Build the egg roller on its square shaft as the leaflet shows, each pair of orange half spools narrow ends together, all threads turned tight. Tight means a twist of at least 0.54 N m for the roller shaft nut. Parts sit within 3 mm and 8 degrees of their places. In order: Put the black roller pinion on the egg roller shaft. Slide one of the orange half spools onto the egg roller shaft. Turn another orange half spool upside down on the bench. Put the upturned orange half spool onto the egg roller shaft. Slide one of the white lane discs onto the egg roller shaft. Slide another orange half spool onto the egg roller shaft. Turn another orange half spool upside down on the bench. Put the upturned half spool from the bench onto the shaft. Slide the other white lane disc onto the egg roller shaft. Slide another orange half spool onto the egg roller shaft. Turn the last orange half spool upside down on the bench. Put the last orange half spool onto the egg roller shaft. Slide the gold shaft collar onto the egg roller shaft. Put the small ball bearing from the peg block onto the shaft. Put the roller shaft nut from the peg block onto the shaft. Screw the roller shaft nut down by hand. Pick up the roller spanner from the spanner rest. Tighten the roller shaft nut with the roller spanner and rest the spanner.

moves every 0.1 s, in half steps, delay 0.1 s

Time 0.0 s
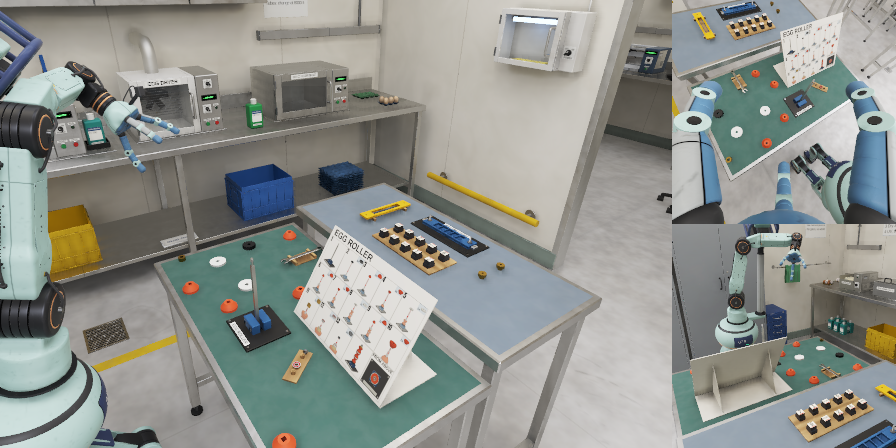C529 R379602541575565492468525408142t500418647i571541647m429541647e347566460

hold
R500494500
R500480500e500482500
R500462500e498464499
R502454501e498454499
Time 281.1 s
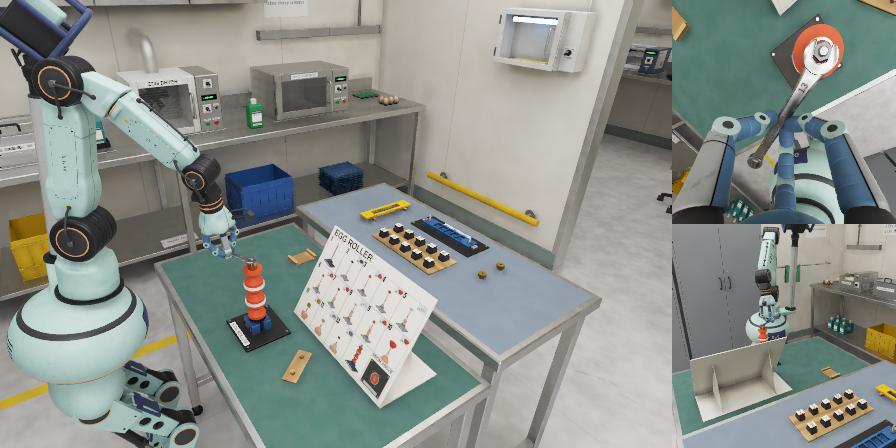C529 R425667510510599511447515417006t500483646i506506642m495506642e350552507

R504500511501516498500
R506498511501516498500
R506498511500516500500
R507500510502516501500
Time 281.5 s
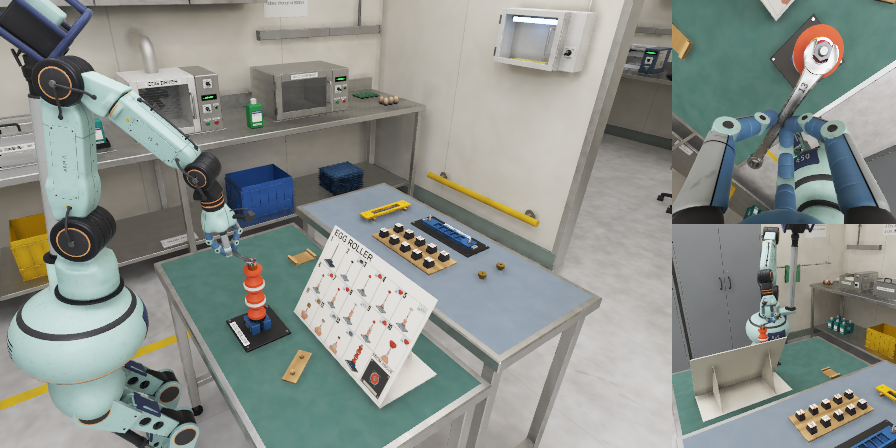C529 R427667512512599510437515424006t500483646i506506642m495506642e350552507

R507500510502516501500
R506498511500516500500
R508498512500516500500
R508500510500516500500
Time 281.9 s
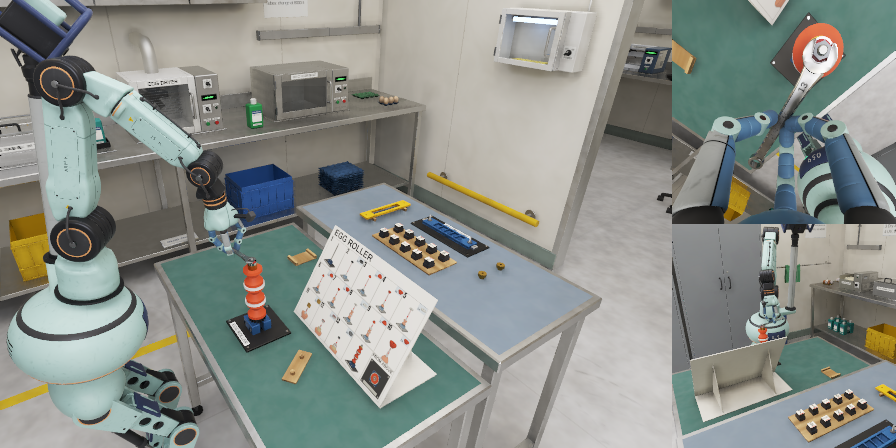C529 R428667514513599509428515432006t500484646i506507642m495507642e350552507

R498500499500498500500
R495500496500490500500
hold
hold
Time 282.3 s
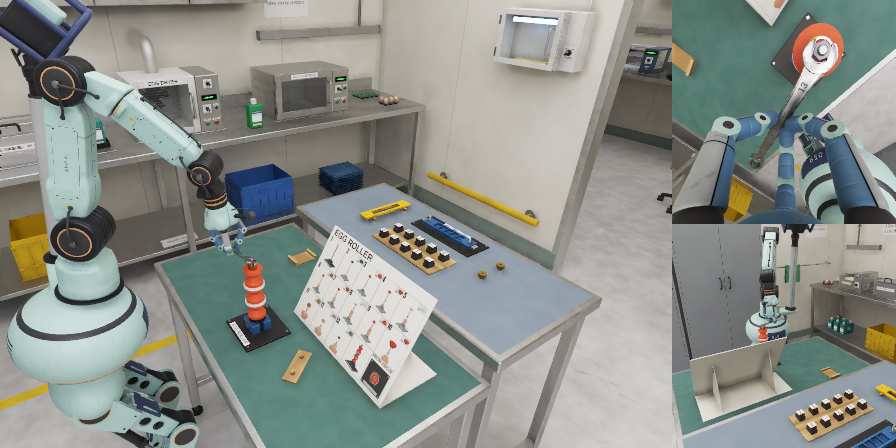C529 R428667514512599509429515431006t500484646i506507642m495507642e350552507

hold
hold
R506500507500512500500
R511500514500522500500
R513498515501524498500
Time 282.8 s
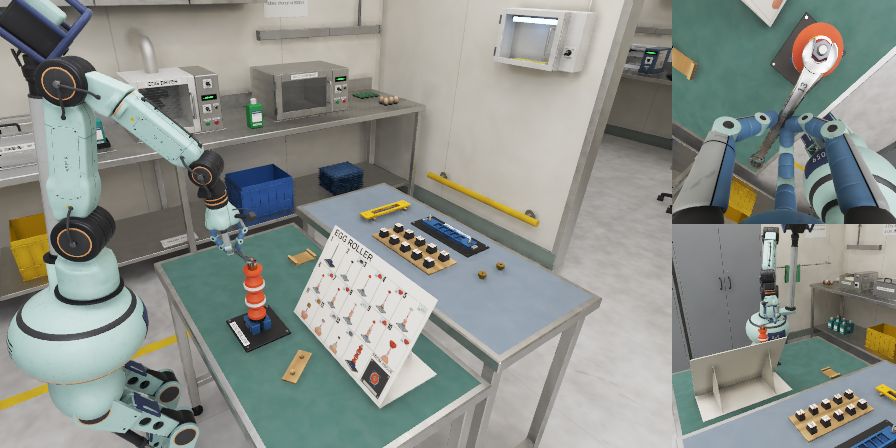C529 R429667515513599508424515437006t500484646i506507642m495507642e351552507

R513498515501522498500
R510498511501514498500t500521488
Ri482486486
Rm516485486
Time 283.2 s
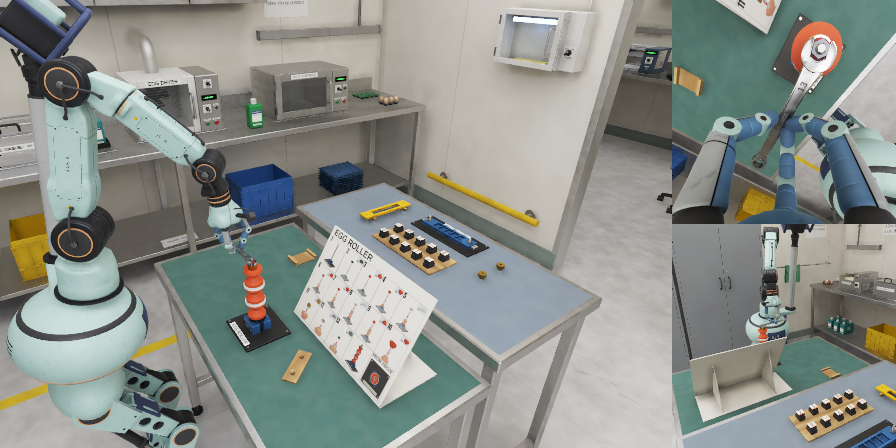C529 R430667517514599507418516446007t500484646i506507643m496508642e352552507

hold
R503500503500500500500
Rt500520489
hold
R506498505500504500500
R508498506500508500500
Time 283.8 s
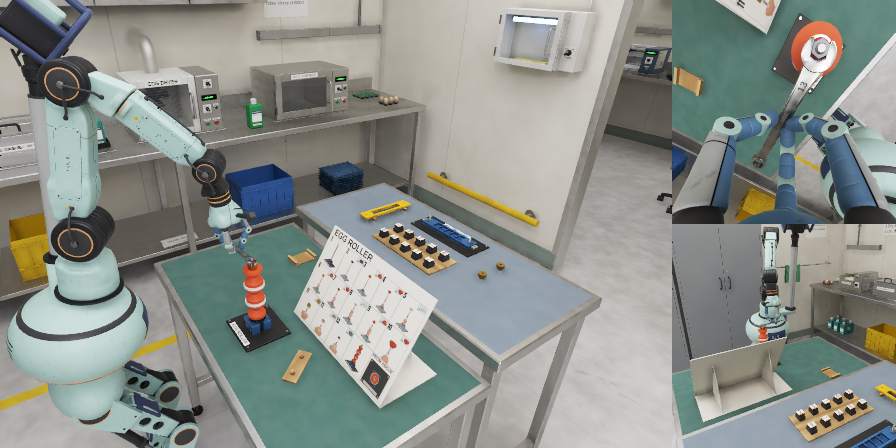C529 R430667517514599506417515446007t500484646i506507643m496508642e352552507

Ri483486487
R506500505501502498500
hold
Rt500519489m515484486
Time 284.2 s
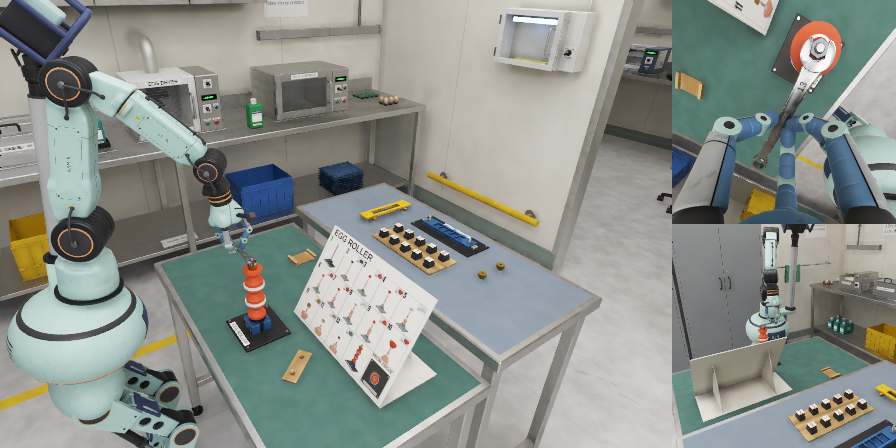C529 R430667517514599506416515449007t500485646i506508643m496508642e352552507

hold
hold
R500498500500492500500
R497498497500484500500
R494500495501482498500
